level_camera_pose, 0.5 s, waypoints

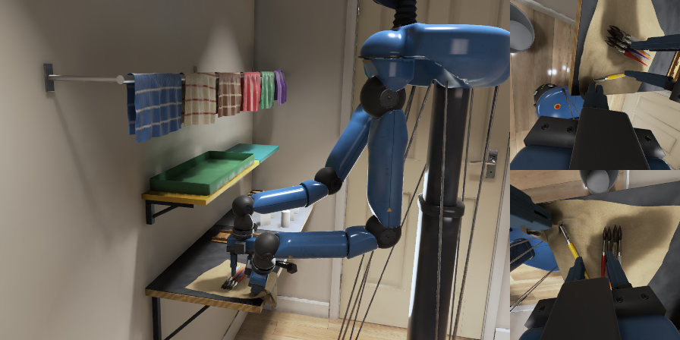R -33 658 1390, -2 100 -5, -98 -1 21, 43. L 15 664 1293, -12 84 53, 23 -50 84, 2. Base. Camera 1468, 0 22 98, 100 -2 0
R492665598498600495402499521043 L504666573488584553523450584002 B500500500

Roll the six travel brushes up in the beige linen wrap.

R500668596499600495400500506037 L504666573488584553523450584000
